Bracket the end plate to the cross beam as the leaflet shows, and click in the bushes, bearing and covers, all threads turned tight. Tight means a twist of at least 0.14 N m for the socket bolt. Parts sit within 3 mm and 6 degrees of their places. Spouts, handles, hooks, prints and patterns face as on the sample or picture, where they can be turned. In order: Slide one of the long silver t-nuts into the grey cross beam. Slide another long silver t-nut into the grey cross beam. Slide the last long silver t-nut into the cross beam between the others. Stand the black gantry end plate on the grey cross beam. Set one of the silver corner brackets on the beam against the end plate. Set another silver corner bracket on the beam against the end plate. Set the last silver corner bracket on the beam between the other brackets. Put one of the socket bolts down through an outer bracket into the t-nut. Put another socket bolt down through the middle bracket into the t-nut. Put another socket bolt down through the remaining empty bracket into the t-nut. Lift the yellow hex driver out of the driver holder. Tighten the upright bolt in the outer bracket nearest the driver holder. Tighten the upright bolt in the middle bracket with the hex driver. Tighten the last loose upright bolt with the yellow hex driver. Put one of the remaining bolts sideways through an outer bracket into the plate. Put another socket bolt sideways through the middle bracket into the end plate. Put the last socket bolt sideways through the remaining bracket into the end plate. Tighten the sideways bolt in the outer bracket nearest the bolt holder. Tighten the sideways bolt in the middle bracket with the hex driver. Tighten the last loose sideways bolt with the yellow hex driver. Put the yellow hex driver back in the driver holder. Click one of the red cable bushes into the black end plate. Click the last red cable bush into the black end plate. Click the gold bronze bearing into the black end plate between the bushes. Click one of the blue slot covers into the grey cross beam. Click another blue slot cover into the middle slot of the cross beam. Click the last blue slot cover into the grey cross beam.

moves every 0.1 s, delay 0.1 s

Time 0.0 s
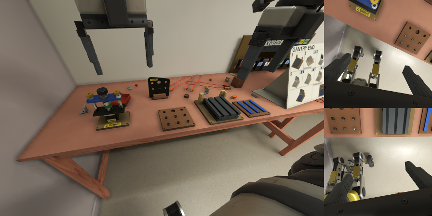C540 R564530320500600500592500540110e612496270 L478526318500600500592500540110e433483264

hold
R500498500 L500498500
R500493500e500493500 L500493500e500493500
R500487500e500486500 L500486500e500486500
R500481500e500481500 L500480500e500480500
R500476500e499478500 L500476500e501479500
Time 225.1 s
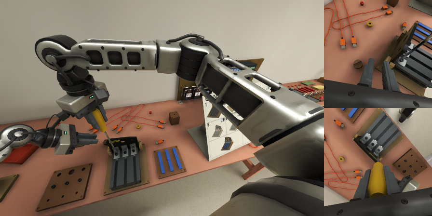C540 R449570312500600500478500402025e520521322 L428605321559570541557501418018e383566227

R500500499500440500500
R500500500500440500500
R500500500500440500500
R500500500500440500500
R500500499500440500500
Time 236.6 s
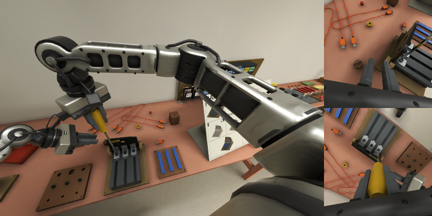C540 R448570312500600500460500408025e519524322 L428605321559570541557501418018e383566227

R500500500500440501500
R500500500500440500500
R500500500500441500500
R500500499500441500500
R500500499500440500500
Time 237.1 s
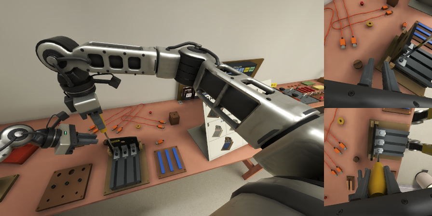C540 R448570312500600500564500423025e520526322 L428605321559570541557501418018e383566227

R500500500500440500500
R500500500500440500500
R500500500500440500500
R499500499500440500500
R499500499500440500500
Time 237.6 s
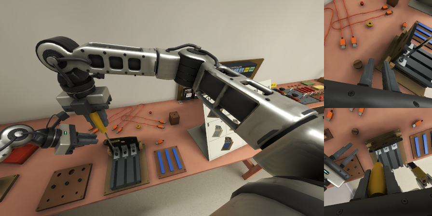C540 R448571312500600500597500522025e519527322 L428605321559570541557501418018e383566227

R500499499500440500500
R500499499500441500500
R500500499500445500500
R500502500500465500500
R500504500500486500500
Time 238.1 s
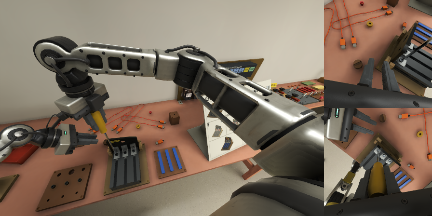C540 R448570312500600500531500595025e519527322 L428605321559570541557501418018e383566227

R500506500
R500506500
hold
hold
R500502502500525500500
